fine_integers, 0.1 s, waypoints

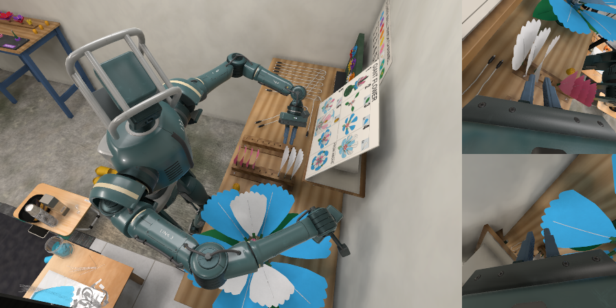R 645 -57 1044, 27 38 -89, -47 -75 -46, 20. L 470 311 991, 0 -64 -76, -96 -22 19, 17. Base. Camera 453 -434 1877, -19 56 -81, 96 28 -3
64487,-5661,104426,-25694,7540,-2239,2049,47001,31135,99086,20299,-15010,5485,1744,0,0,0

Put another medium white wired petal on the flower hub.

64495,-5660,104422,-25698,7521,-2280,2049,47007,30637,98784,20468,-14777,5348,1744,-40,-2,-4
